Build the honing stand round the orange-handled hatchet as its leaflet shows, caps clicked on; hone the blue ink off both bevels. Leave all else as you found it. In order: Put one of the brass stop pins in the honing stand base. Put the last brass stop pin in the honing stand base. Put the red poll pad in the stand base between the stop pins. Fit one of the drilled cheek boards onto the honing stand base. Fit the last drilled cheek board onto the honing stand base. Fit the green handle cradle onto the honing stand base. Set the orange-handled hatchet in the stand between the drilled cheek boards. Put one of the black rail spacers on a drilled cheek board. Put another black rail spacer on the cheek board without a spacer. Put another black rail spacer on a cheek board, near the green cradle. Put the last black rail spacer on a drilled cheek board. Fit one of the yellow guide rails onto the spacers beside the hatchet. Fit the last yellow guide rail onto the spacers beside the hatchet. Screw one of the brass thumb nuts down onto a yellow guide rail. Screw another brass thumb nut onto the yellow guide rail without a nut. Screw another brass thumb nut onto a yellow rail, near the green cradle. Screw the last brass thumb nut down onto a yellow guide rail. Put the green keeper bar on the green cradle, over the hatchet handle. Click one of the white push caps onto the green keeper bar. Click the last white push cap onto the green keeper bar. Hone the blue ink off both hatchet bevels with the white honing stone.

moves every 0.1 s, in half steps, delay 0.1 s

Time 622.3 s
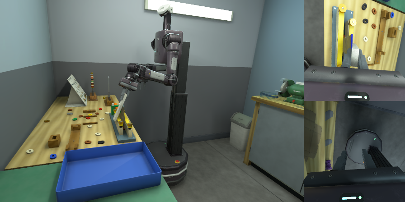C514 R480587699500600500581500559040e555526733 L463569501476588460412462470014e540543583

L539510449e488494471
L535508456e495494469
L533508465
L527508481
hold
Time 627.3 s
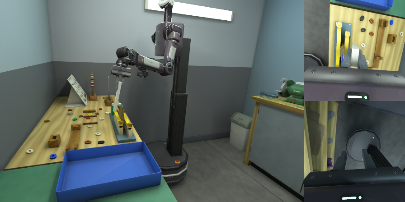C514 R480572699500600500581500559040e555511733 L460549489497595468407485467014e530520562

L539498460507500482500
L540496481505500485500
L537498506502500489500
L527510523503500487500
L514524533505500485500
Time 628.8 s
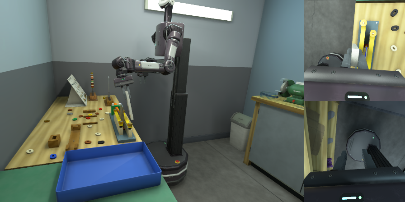C514 R481572698500600500581500559040e555511733 L470564498529593479408521467014e531518557

L468522494506500484500
L465522491506500484500
L470516492503500490500
L474508494501500496500
L475504495
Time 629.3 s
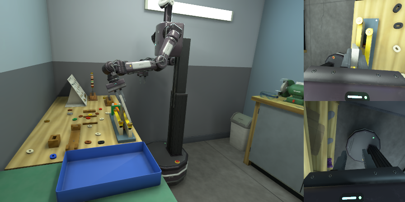C514 R481572698500600500581500559040e555511733 L463570495543589484413537468014e515510553

L478502495
hold
hold
L487500484
L492502469
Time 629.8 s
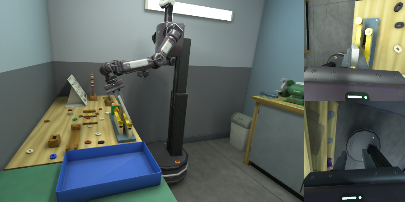C514 R481572699500600500581501559040e554512733 L462570495544588485413538469014e511507553

L496502462
L495500466
L485500490
L474500518
L468502541
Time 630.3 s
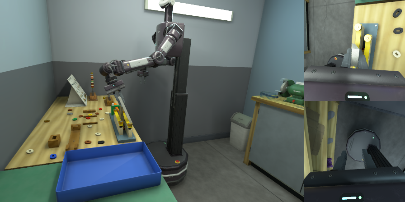C514 R481572698499600500581501559040e554512733 L463570491545588484413538469014e511506551

L464500554
L460500558
L461500558
L461502558
L462502554
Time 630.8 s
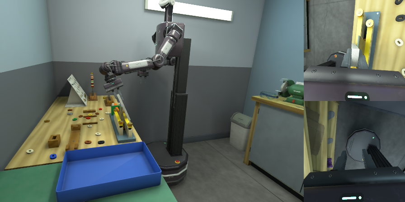C514 R481572699499600500581501559040e554512733 L458570506545588484414539468014e512510557

L464502548
L469502536
L481502507
L490502478
L499502455
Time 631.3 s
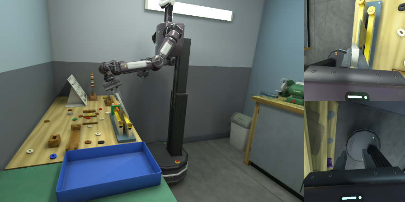C514 R481572699500600500581501559040e554512733 L456570511545588486414539468014e511511558

L503502442
L506502434494502513500
L505502433
L503502434
L502500439
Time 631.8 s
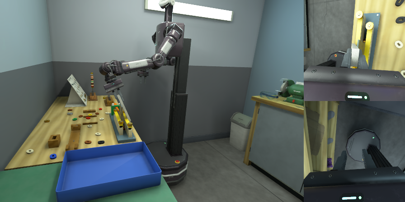C514 R481572699499600500581501559040e554512733 L461570497544589486413538468014e511508554

L500500448
L497502458
L488502487
L476500516
L468500541
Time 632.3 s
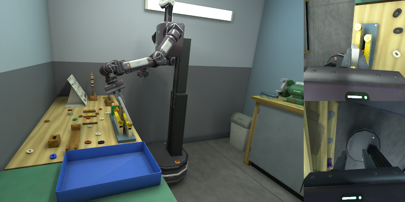C514 R481572698500600500581501559040e554512733 L463570491544588484413538468014e511506552

L463500552
L460502558
L459500560
L461502558
L462502554
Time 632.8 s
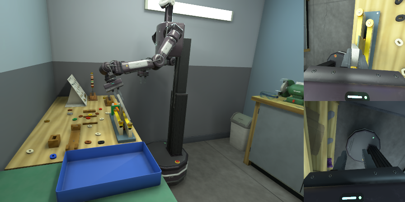C514 R481572699499600500581501559040e554512733 L458570506545588484413538468014e512510557

L465502547
L469502536
L481502507
L490502478
L499502455
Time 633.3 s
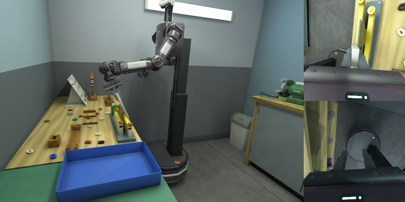C514 R481572699500600500581501559040e554512733 L456570511545588485414539468014e511511558

L503502442
L505502436
L505502433
L505502436
L502500439
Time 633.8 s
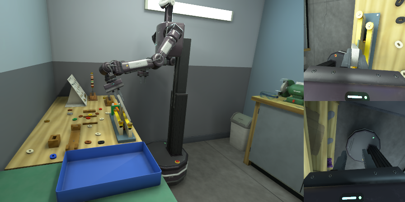C514 R481572699499600500581501559040e554512733 L462570496544589486413538469014e511508554

L500500448
L497500455
L492502472
hold
hold
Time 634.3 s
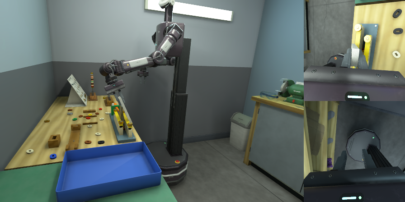C514 R481572699500600500581501559040e554512733 L464570489544589486413538468014e510505551

L479502509
L472502523
L466502542
L463500552
L460500558
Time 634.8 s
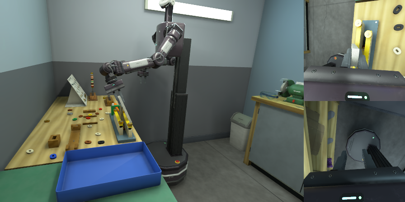C514 R481572698499600500581501559040e554512733 L461570496544588484413538468014e511508553

L459502560
L461502558
L462502554
L462502547
L469502536
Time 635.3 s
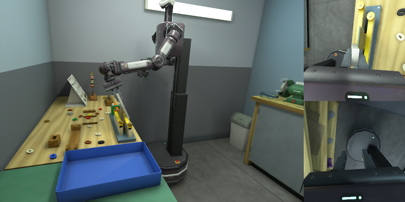C514 R481572699499600500581501559040e554512733 L456570511545588484414539468014e511511558

L479502506
L490502478
L498502456
L503502442
L505502433
